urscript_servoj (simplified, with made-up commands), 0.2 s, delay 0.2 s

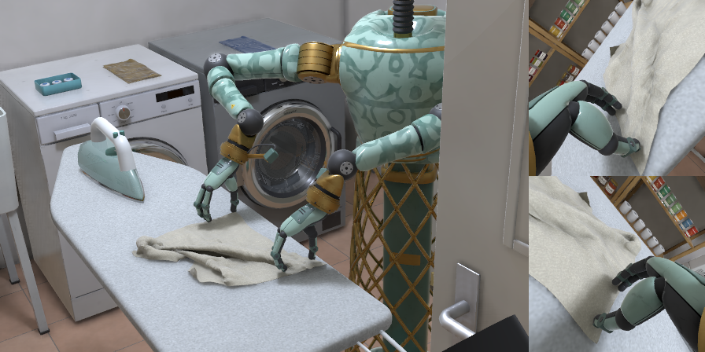R joints 127 95 29 135 -148 -74 94, 323 -342 905, 0 0 -100, 78 -63 0, 49, tips 13 8 105, 18 70 105, 3 70 105. L joints 82 -12 78 48 79 42 -161, 465 -133 902, -1 1 -100, -67 74 1, 49, tips 13 -8 104, 18 -70 105, 3 -70 105. Torso joints 727. Camera 1613 223 1642, -85 -30 -42, -31 95 -6
right: servoj([2.2085, 1.6556, 0.5114, 2.3629, -2.5913, -1.2980, 1.6389])
right: rq_move(99)
right: set_thumb([0.013, 0.008, 0.105])
right: set_index([0.018, 0.070, 0.105])
right: set_middle([0.003, 0.070, 0.105])
left: servoj([1.4242, -0.2023, 1.3696, 0.8457, 1.3750, 0.7316, -2.8048])
left: rq_move(100)
left: set_thumb([0.013, -0.008, 0.104])
left: set_index([0.018, -0.070, 0.105])
left: set_middle([0.003, -0.070, 0.105])
set_torso([0.727])

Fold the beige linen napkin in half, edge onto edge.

right: servoj([2.2025, 1.6548, 0.5027, 2.3628, -2.6041, -1.2922, 1.6488])
right: set_thumb([0.013, 0.009, 0.105])
right: set_index([0.018, 0.071, 0.105])
right: set_middle([0.003, 0.070, 0.106])
left: servoj([1.4222, -0.1904, 1.3566, 0.8773, 1.3514, 0.7172, -2.7688])
left: rq_move(99)
